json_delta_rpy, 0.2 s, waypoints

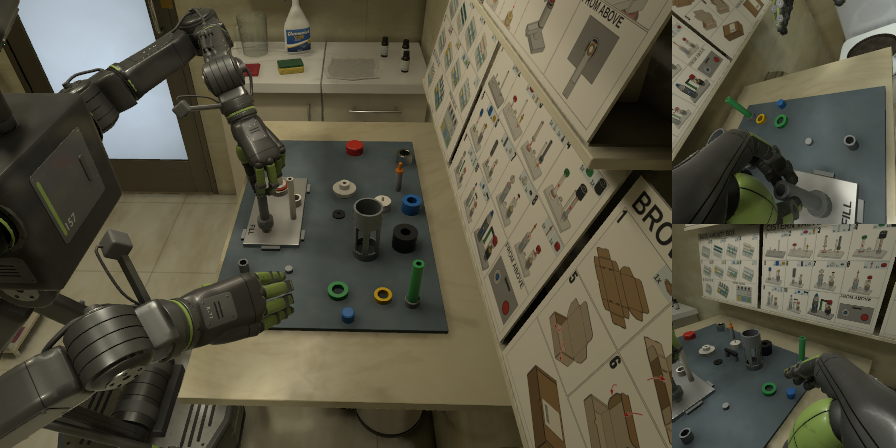R 440 -219 181, -7 64 -76, 94 30 16, 96, tips 15 -12 123, 21 106 124, 4 106 125, -13 107 122, -28 104 102. L 413 88 137, 0 1 -100, -66 75 1, 10, tips 17 -33 124, 24 -58 125, 6 -59 125, -10 -41 63, -21 -39 57. Base. Camera 585 -615 674, -2 74 -67, 100 2 0

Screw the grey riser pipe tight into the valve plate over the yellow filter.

{"right": {"position": {"x": -0.1, "y": 0.0, "z": -0.1}, "thumb": {"thumb_x": 0.0, "thumb_y": 0.1, "thumb_z": 0.0}}, "left": {"position": {"x": 0.3, "y": 0.2, "z": 0.1}, "rotation": {"roll": 0.0, "pitch": 0.1, "yaw": -9.0}, "grip": 0.00, "thumb": {"thumb_x": 0.0, "thumb_y": -23.0, "thumb_z": -9.0}, "index": {"index_x": -3.0, "index_y": 12.0, "index_z": -5.0}, "middle": {"middle_x": 0.0, "middle_y": 12.0, "middle_z": -6.0}, "ring": {"ring_x": 0.0, "ring_y": 0.0, "ring_z": -3.0}, "little": {"little_x": 1.0, "little_y": 0.0, "little_z": -3.0}}, "base": {"forward": -0.1, "left": 0.0, "turn_left": 0.0}}
